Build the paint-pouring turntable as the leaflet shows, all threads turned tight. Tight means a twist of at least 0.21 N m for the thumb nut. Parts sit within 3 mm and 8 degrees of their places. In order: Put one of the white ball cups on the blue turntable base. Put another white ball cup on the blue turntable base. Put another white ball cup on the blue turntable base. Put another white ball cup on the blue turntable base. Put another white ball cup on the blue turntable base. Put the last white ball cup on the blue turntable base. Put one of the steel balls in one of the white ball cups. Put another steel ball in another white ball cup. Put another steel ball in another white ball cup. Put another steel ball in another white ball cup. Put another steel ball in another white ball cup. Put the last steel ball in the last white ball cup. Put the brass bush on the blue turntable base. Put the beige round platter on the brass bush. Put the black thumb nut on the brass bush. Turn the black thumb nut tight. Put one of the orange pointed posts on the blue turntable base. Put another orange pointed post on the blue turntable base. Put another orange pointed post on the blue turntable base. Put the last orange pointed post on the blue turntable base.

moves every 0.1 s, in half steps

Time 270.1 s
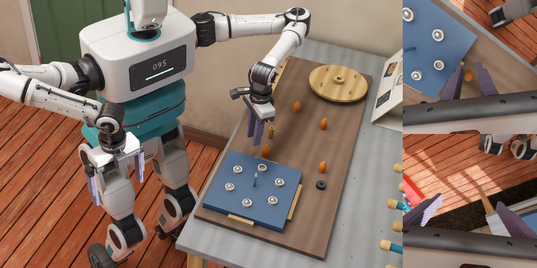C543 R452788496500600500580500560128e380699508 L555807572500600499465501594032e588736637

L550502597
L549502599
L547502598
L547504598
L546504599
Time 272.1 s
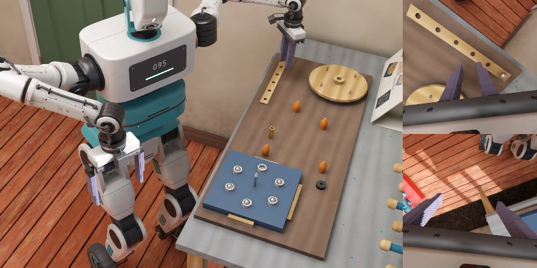C543 R452788496500600500580500560128e380699508 L595810681500600499465501594032e526749710

L521506606e487498502
L521510604e493498502
L518522588e500500500
L514534569e504508498
L508544536e501510498
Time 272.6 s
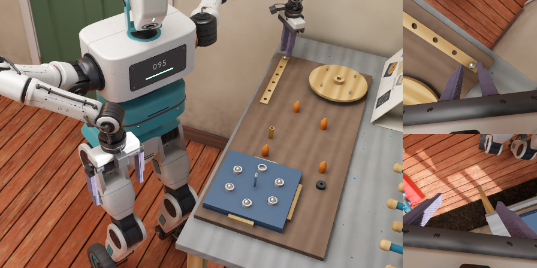C543 R452787496500600500580500560128e380699508 L600816707499600499465501594032e525750710

L504544511e498514499
L501530498
L501518498
hold
hold
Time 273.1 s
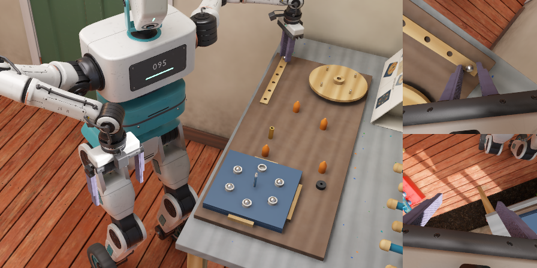C543 R452788496500600500580500560128e380699508 L600822708500600500465500594032e525752710

hold
L498500499500500500490
L497500500500500500478
hold
hold
hold
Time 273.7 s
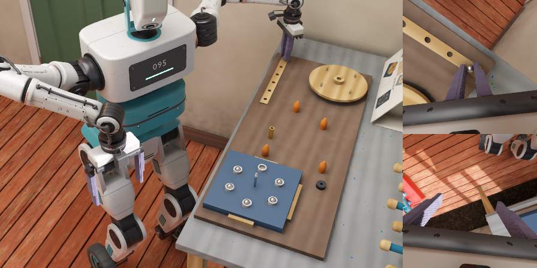C543 R452788496500600500580500560128e380699508 L600822708500600500465500594018e525752710

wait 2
L500498500
L501490498
L499480492
L493472472
L485468450e490496502
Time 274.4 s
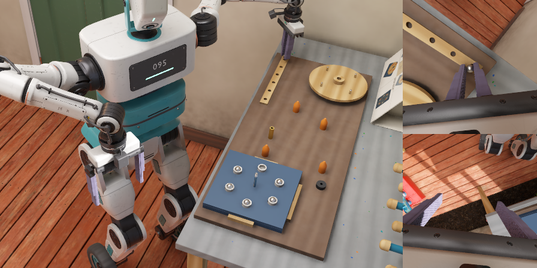C543 R452788496500600500580500560128e380699508 L600819706500600500465500594018e524750710

L480474423e490498502
L476482407e497504500
L474488400
L475490395
L472492395e520502496
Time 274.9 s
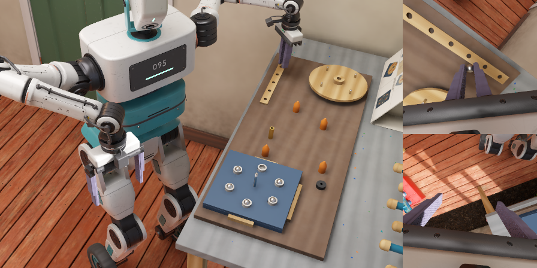C543 R452788496500600500580500560128e380699508 L593813680500600501465500594018e524750710

L474492397e525504496
L475492395e540502490
L474492397e549498487
L474492397e553500485
L474492397e565494477
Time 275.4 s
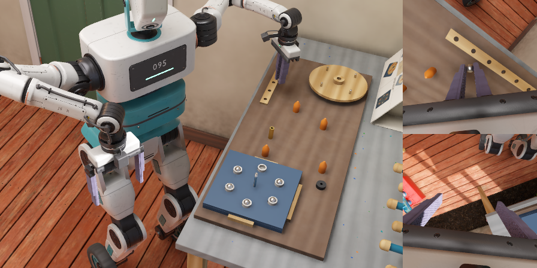C543 R452787496500600500580500560128e380699508 L586811652500600501465500594018e535750707

L474492397e572496470
L474492397
L474492397
L472494398
L474492397
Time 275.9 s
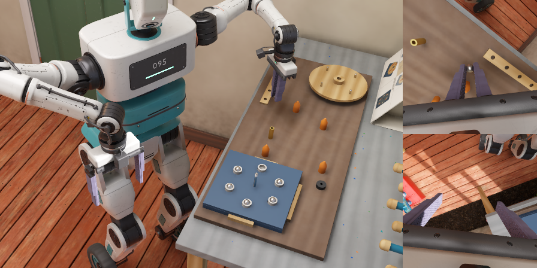C543 R452788496500600500580500560128e381698508 L579808624501600501465500594018e558747696

L475492398e586488421
L475492398
L475490398
L474490397
L474492397
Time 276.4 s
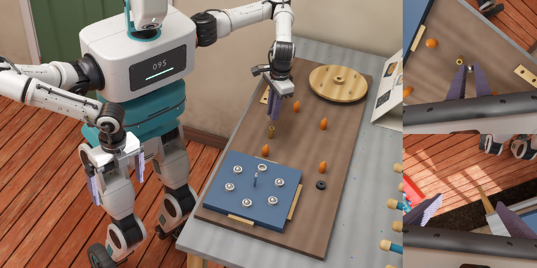C543 R452787496500600500580500560128e380699508 L573806599500600500465500594018e580742670

L474492397
L474492397
L474494397e522478384
L474496397e513480386
L475502398
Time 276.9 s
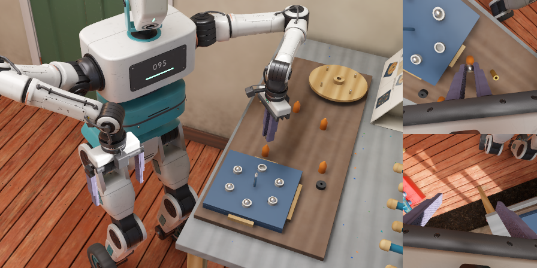C543 R452788496500600500580500560128e380699508 L565804567500600500465500594018e588737639

L474512402
L479526418
L486538437
L492546466
L496542489
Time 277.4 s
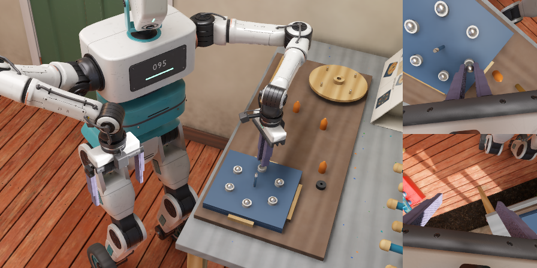C543 R452788496500600500580500560128e380699508 L560812548500600500465500594018e587740618

L501528498
L502514501500500500500
L502506501
hold
hold
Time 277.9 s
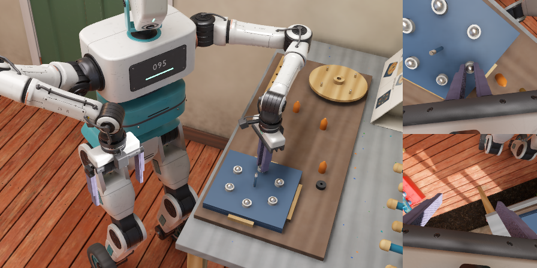C543 R452788496500600500580500560128e380699508 L560816548500600500465500594018e587742618

hold
L500498500500500500514
L500496500
hold
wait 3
L500496500
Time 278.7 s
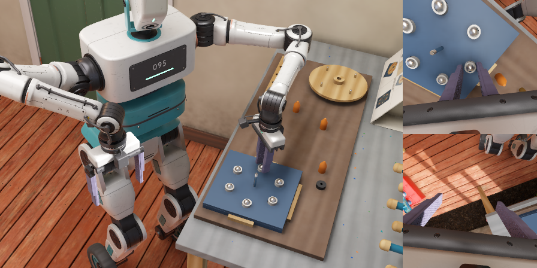C543 R452788496500600500580500560128e380699508 L560816548500600500465500594032e587741618

L499492502
L500478506
L504466514
L512468537
L520478565502500501497
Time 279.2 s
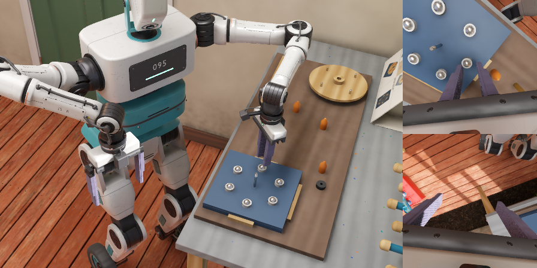C543 R452788496500600500580500560128e380699508 L561810552501600500465500594032e588739623

L525488583
L526496592
L526500595e495500605
L527500593
L525500586
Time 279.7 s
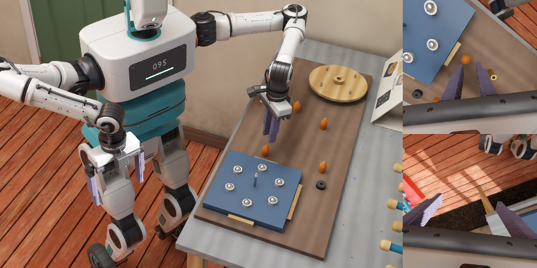C543 R452787496500600500580500560128e380699508 L567808574500600499465501594029e587740650

L522500575
L517502560
L513506546
L509508529
L504510514
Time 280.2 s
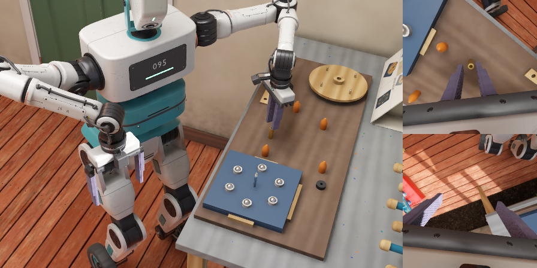C543 R452788496500600500580500560128e380699508 L572809591500600500465500594029e582742666

hold
hold
hold
L500510500
L501522498498500499500
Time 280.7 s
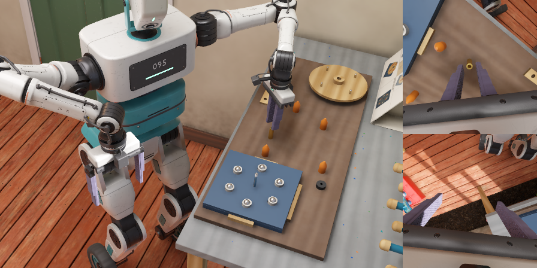C543 R452788496500600500580500560128e381699508 L573810592500600500465500594029e582742666

L501534498
L500540500500500500489
L499528502
L500512500
hold
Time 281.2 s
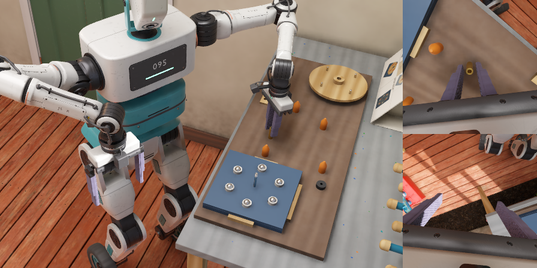C543 R452788496500600500580500560128e381699508 L573818592500600500465500594029e582743666

hold
L500500500500500500490
hold
L500498500
L500490500
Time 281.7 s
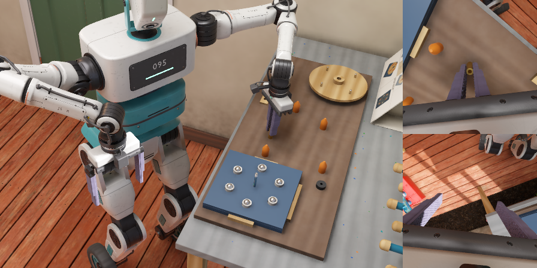C543 R452788496500600500580500560128e381699508 L573818592500600500465500594015e582743666

L498476499
L498456493
L495442482
L486442453
L475450425e527472412
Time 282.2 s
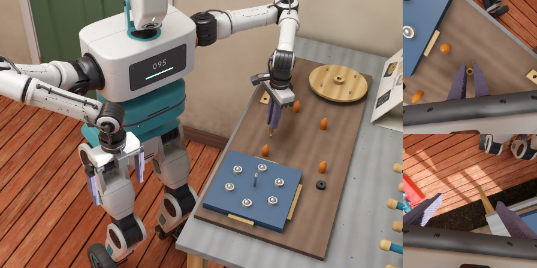C543 R452787496500600500580500560128e381699508 L571807587500600500465500594015e584741661

L470462407e527472396
L468470403e519476391
L467474404
L468474403
L467474401
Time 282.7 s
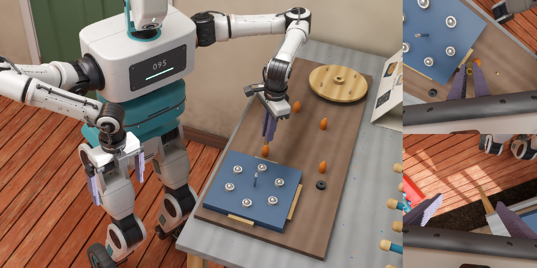C543 R452788496500600500580500560128e381699508 L563798564500600501465499594015e588734631

L468474403
L468474403
L470476404
L472490414e469486420
L477506429e472490438
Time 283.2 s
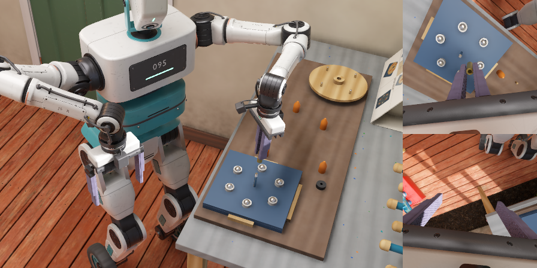C543 R452788496500600500580500560128e381699508 L554792535500600501465499594015e582730604

L489524458e485506466
L498534485
L501528498
L502516501
hold
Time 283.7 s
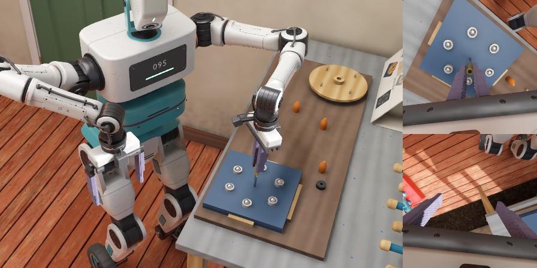C543 R452788496500600500580500560128e380699508 L552798530500600500465500594015e580732600

hold
hold
L500502500
L500506500
L500510500
L500512500
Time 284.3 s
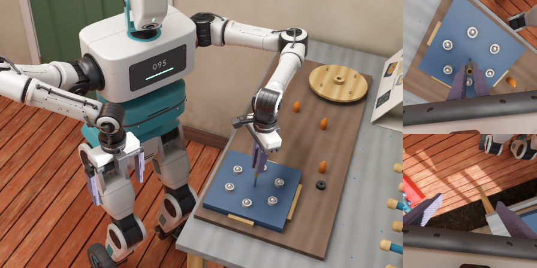C543 R452788496500600500580500560128e380699508 L552799529500600500465500594015e580733600

L502508501
L502506501
L500506500
L500508500
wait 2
L500504500
L500502500
hold
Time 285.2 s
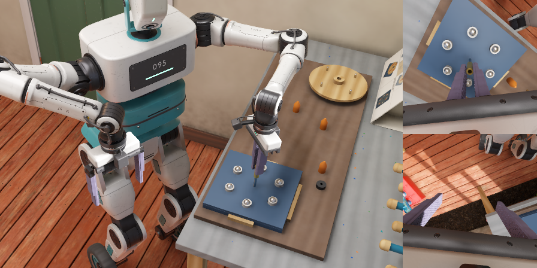C543 R452788496500600500580500560128e380699508 L552801530500600500465500594015e580734600

L501502498
hold
hold
L501504498
hold
L501506498
hold
hold
L501504498
L501502498
hold
hold
L503502497
hold
L503504497
L501506498
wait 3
L501508498
hold
hold
L504506498
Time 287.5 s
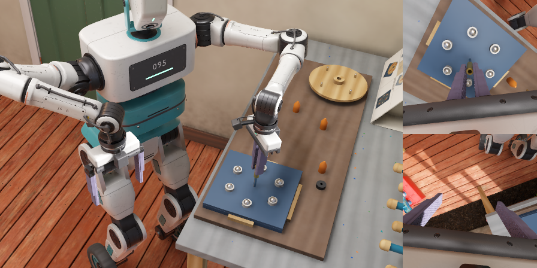C543 R451788496500600500580500560128e380699508 L552801530500600500465500594015e580734599

L503508497
hold
L501506496
L500508497
hold
L498506499
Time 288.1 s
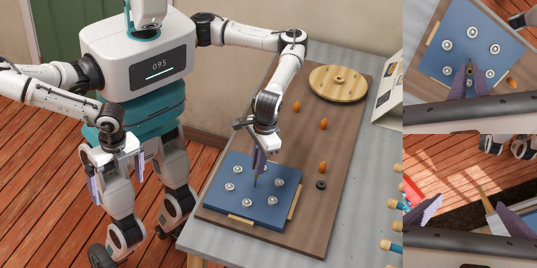C543 R451787496500600500580500560128e380699508 L552801530500600500465500594015e580734599

L500506500
L502506501
L500508503
L502508501
L504508501
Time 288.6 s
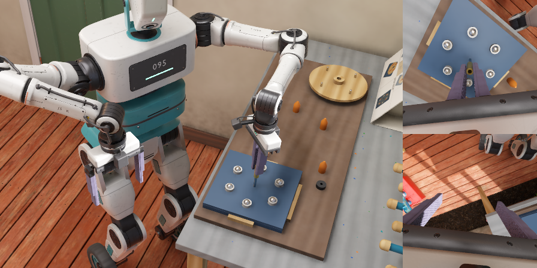C543 R451788496500600500580500560128e380699508 L552801530500600499465501594015e580734600

hold
hold
L506508500
L507508498
L505508497
